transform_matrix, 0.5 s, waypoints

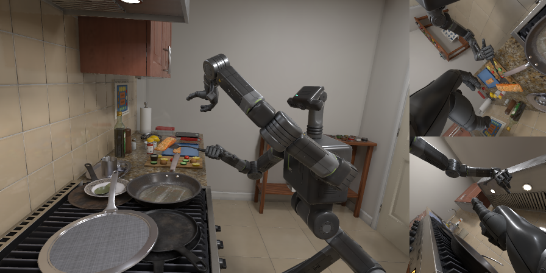R 450 -125 1026, 35 83 -44, 2 46 89, 0, tips 65 95 80, 23 47 56, 5 41 54, -12 39 51, -28 40 56. L 549 0 1324, 66 -63 -40, 74 46 49, 66, tips 15 -6 124, 24 -88 125, 6 -87 126, -10 -40 66, -22 -39 60. Base. Camera 597 1024 1417, -9 -97 -22, -100 8 6
right matrix: -0.938 0.024 0.346 0.450 0.317 0.461 0.829 -0.125 -0.139 0.887 -0.440 1.026; gripper: 0.000; thumb: 0.065 0.095 0.080; index: 0.023 0.047 0.056; middle: 0.005 0.041 0.054; ring: -0.012 0.039 0.051; little: -0.028 0.040 0.056
left matrix: 0.125 0.740 0.661 0.549 0.621 0.462 -0.633 0.000 -0.774 0.490 -0.402 1.324; gripper: 0.066; thumb: 0.015 -0.006 0.124; index: 0.024 -0.088 0.125; middle: 0.006 -0.087 0.126; ring: -0.010 -0.040 0.066; little: -0.022 -0.039 0.060
base: 0.000 0.000 0.000

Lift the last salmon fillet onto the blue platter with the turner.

right matrix: -0.936 0.013 0.351 0.450 0.316 0.468 0.825 -0.126 -0.154 0.883 -0.442 1.027; index: 0.023 0.049 0.056; middle: 0.005 0.045 0.052; ring: -0.012 0.042 0.048; little: -0.029 0.041 0.055
left matrix: 0.125 0.739 0.662 0.548 0.622 0.462 -0.632 0.001 -0.773 0.491 -0.402 1.325; gripper: 0.067; middle: 0.006 -0.088 0.126; little: -0.021 -0.039 0.060
base: 0.000 0.000 -0.001
